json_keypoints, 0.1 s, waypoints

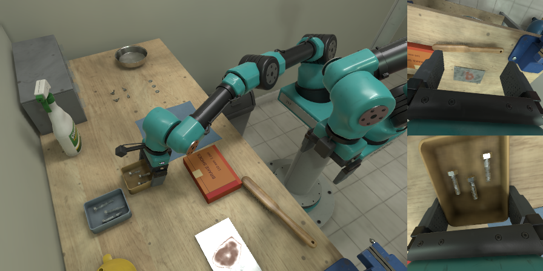R 897 -40 24, 29 -1 -96, -2 -100 1, 91. L 559 274 223, 0 0 -100, 0 100 0, 94. Camera 1002 437 732, -35 -56 -76, -86 51 2
{"right": {"points": [862.1, -38.2, 139.1, 898.8, 15.8, 24.2, 896.1, -95.2, 24.8]}, "left": {"points": [559.4, 273.7, 343.2, 559.4, 330.7, 223.2, 559.4, 216.7, 223.2]}}

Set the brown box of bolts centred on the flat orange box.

{"right": {"points": [862.0, -37.1, 139.9, 899.1, 15.1, 25.0, 895.6, -92.7, 25.5]}}
